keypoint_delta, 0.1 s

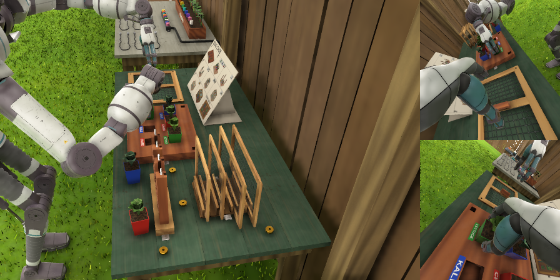R -257 866 1448, -2 100 0, -17 0 99, 49, tips 22 22 153, 34 91 154, 9 92 154. L -301 764 1808, 0 100 0, -37 0 93, 119, tips 22 14 152, 30 -130 154, 6 -130 154. Base. Camera 939, 2 58 82, 100 -3 0

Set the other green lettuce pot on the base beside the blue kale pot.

R500503500498499515503499486t500507500i499496500m500496499 L500500500 B500500500
